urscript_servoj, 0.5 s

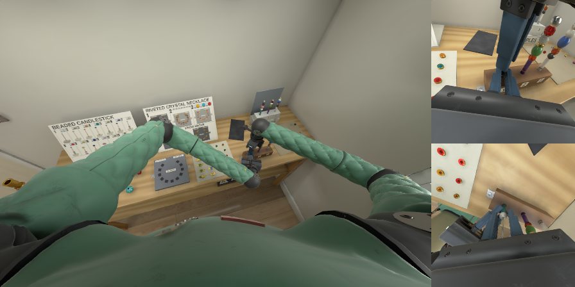R joints 29 50 -56 118 50 -91 4, 584 -241 105, 1 0 -100, 78 -62 0, 23. L joints 61 1 -123 98 -16 -93 -63, 576 -239 70, 92 -20 -33, -21 -98 0, 10. Torso joints 900. Base. Camera 134 -8 847, 56 -2 -83, -4 -100 0
servoj([0.5070, 0.8652, -0.9717, 2.0532, 0.8756, -1.5852, 0.0750]) # right
rq_move(203) # right
servoj([1.0593, 0.0241, -2.1486, 1.7163, -0.2730, -1.6221, -1.1023]) # left
rq_move(233) # left
set_torso([0.900])
set_base([0.000, 0.000, 0.0000])

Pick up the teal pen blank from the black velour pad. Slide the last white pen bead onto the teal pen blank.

servoj([0.5205, 0.8729, -0.9595, 2.0779, 0.8990, -1.6118, 0.0841]) # right
rq_move(195) # right
servoj([1.0592, 0.0251, -2.1471, 1.7159, -0.2662, -1.6167, -1.1041]) # left
rq_move(255) # left
set_base([0.000, 0.000, -0.0003])
